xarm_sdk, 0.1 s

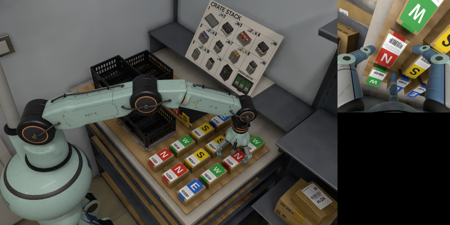R 570 -391 78, 0 0 -100, -1 100 0, 92, tips 0 -53 146, 47 27 146, -47 27 146. Base. Camera -105 -831 1091, 43 55 -71, 79 -62 0
arm.set_servo_cartesian([570.3, -390.6, 77.7, 179.8, -0.1, -179.6])
arm.set_gripper_position(551)
arm.move_thumb(0.0, -53.2, 146.3)
arm.move_index(47.0, 27.5, 146.3)
arm.move_middle(-47.2, 27.3, 146.3)
base.move(0.0, 0.0, 0.0)

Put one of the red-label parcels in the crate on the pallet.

arm.set_servo_cartesian([570.1, -390.9, 67.5, 179.8, -0.1, -179.5])
arm.set_gripper_position(526)
arm.move_thumb(0.0, -56.9, 146.3)
arm.move_index(43.5, 24.9, 146.3)
arm.move_middle(-43.7, 25.3, 146.3)
base.move(-0.2, -0.1, 0.0)
